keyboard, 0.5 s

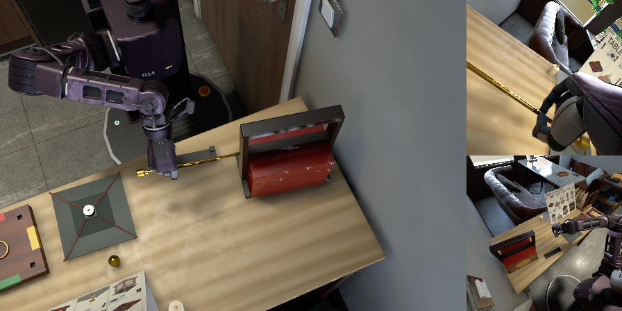R -146 1143 441, 2 100 1, 13 0 -99, 0, tips 15 30 90, 16 43 92, 5 38 53, -8 36 47, -18 35 43. Base. Camera 1301, 0 92 38, 100 0 0

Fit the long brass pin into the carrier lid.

> d10 w3
